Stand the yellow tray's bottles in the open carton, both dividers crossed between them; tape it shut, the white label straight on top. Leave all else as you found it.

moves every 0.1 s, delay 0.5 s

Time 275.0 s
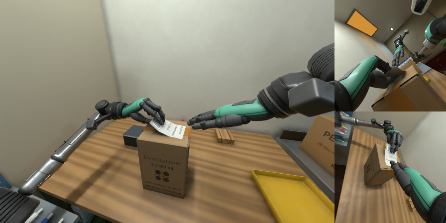C523 R537550306497600504434495575029t556604574i527643597m505653602r483644597l460622585e616557264 L498547331583553484450584520000t515458623i524445625m505445626r490457556l478458551e415574278 E501513

hold
R489502501
R479505502
R478510502
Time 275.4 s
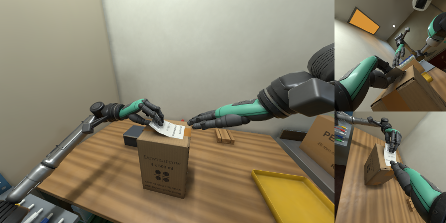C523 R537550306497600504434495575029t556604574i527643597m505653602r483644597l460622585e616557264 L497547330584553490449584516000t515458624i524446625m505446624r490457556l478458551e411576274 E501513

R484513502
R492514501
R497514500
R500513499
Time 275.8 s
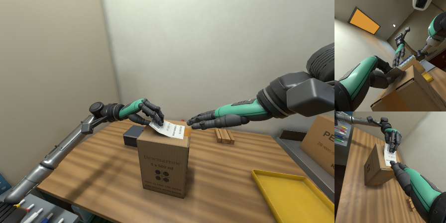C523 R536550306497600504434495575029t556604574i527643597m505653602r483644597l460622585e615557265 L497547330584553490449584516000t515458624i524446625m505446624r490457556l478458551e411576274 E501513

R500511499
R500510500
R500511500m500498502
R500510501m500498503r500499501
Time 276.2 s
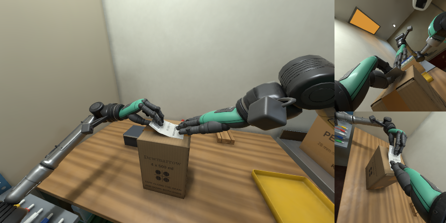C523 R529554307497600504434495575029t556604574i527643597m505653602r483645597l460622585e612559268 L497547330584553490449584516000t515458624i524446625m505446624r490457556l478458551e411576274 E501513

Rm500498503r500499502
R500506501m500497504
Rm500495507
Ri500497503 Lt501497499i500500501m500499501
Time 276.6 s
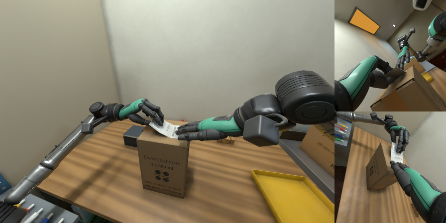C523 R529559307496600506434493575031t556604574i527644596m505656598r483645597l460622585e613561266 L497547330584553490449584516000t514459624i524446625m505446624r490457556l478458551e411576275 E501513

Rm500494508r499497503 Lt500499500i500500501m500500501
Ri500497504m500493508 L499499501t500501500i500500499m500499500
Ri500497504m500493509 Lt500502500i500499499m500499499
Ri500496504m500493509 Lt500502500i500498499m500498499
